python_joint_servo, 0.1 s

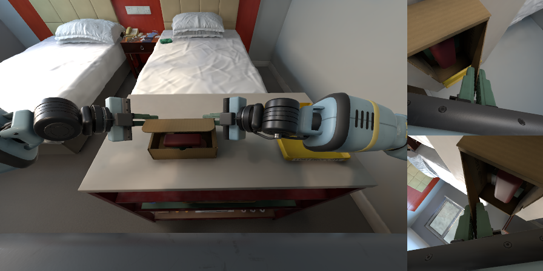R joints 109 44 -88 122 -130 33 -17, 516 -12 957, 46 75 -47, -71 -1 -70, 7. L joints 102 67 -78 125 78 -31 131, 512 159 958, 49 -71 -51, 72 0 70, 6. Torso joints 377. Base. Head 0 52. Camera 200 0 1273, 62 0 -78, 0 -100 0
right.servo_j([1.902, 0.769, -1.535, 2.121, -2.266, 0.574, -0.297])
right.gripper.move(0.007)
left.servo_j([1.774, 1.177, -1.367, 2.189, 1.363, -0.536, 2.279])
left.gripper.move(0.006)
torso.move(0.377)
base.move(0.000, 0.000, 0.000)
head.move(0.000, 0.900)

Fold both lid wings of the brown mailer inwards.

right.servo_j([1.655, 0.796, -1.406, 2.200, -2.624, 0.597, -0.253])
right.gripper.move(0.000)
left.servo_j([1.640, 1.208, -1.341, 2.258, 1.046, -0.408, 2.370])
left.gripper.move(0.000)
head.move(0.002, 0.899)
